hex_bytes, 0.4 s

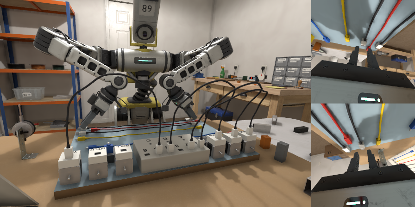R -263 221 585, -61 77 -20, 31 0 -95, 25. L 178 221 731, 61 77 20, -32 0 95, 25. Base. Camera 285, 1 22 97, 100 -3 0

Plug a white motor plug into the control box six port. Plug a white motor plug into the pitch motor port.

8C07FF8E9800800800C658B87F88E1800800800C66800800800
